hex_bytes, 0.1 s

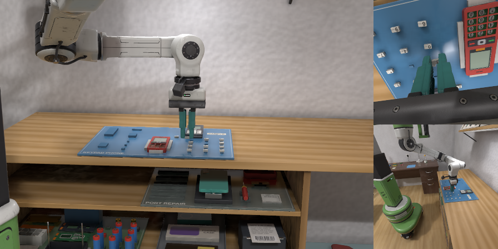R 4 322 1241, 0 100 0, -100 0 7, 12. Base. Camera 366, 0 23 97, 100 -1 0

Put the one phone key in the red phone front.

8478E97FB800800800E51800800800
